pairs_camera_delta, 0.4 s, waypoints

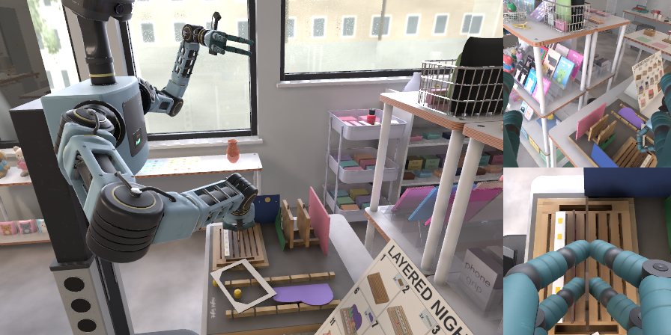R -38 158 930, -4 46 89, 99 -6 8, 0, tips 19 -4 131, 19 9 131, -19 7 132, -19 -8 132. L -51 -408 1085, 74 42 -52, -64 22 -74, 112, tips 19 66 131, 19 -66 131, -19 -66 131, -19 66 131. Base. Camera 637, -2 -92 -39

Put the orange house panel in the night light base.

R: position x=-1 y=+3 z=+2 rotation rx=-2.5 ry=-0.1 rz=-0.8 thumb thumb_x=+0 thumb_y=+3 thumb_z=-1 index index_x=+0 index_y=-3 index_z=-1 middle middle_x=+0 middle_y=-7 middle_z=-2 ring ring_x=+0 ring_y=+7 ring_z=-3 | L: position x=+0 y=+0 z=+0 | base forward=+0 left=+0 turn_left=+0.0
